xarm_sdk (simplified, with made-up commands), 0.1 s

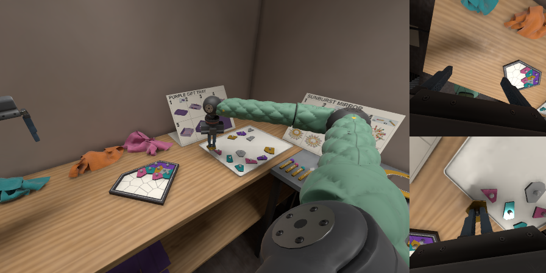R 613 -664 70, -1 0 -100, -67 -74 1, 11. L 788 -9 294, 0 0 -100, 0 -100 0, 110. Base. Camera 122 -72 551, 59 -64 -49, -74 -68 0
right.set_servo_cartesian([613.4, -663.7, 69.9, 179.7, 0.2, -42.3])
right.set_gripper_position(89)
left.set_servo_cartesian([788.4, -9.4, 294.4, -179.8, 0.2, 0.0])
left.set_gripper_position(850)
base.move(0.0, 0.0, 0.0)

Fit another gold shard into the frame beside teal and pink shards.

right.set_servo_cartesian([630.8, -600.7, 74.5, 180.2, 0.3, -41.4])
right.set_gripper_position(4)
left.set_servo_cartesian([788.2, -9.7, 294.6, -179.8, 0.1, 0.0])
